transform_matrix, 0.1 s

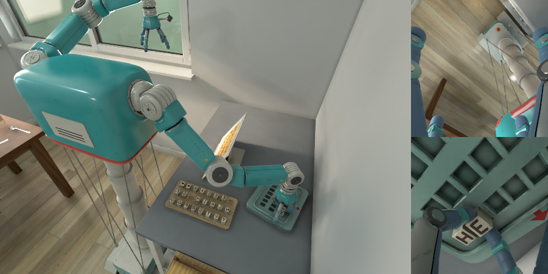R 133 -769 44, -4 -8 -100, -26 -96 8, 19, tips 0 -16 123, 93 0 112, 0 17 124, -92 0 112. L 418 -16 567, 0 0 -100, 0 -100 0, 126, tips 0 73 123, 73 0 123, 0 -73 123, -73 0 123. Base. Camera -476 -656 894, 70 30 -65, 39 -92 0
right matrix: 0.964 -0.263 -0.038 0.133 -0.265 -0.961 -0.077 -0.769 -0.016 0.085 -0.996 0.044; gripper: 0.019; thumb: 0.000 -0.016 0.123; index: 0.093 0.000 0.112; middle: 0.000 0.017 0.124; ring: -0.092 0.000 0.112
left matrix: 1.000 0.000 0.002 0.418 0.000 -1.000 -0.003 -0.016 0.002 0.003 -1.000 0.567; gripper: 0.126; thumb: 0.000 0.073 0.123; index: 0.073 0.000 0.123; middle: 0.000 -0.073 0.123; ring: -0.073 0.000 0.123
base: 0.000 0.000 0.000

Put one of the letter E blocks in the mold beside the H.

right matrix: 0.964 -0.264 -0.013 0.132 -0.264 -0.965 -0.001 -0.771 -0.012 0.004 -1.000 0.042; gripper: 0.004; thumb: 0.000 -0.015 0.123; index: 0.093 0.000 0.111; middle: 0.000 0.013 0.122
left matrix: 1.000 0.001 0.003 0.418 0.001 -1.000 -0.002 -0.016 0.003 0.002 -1.000 0.567
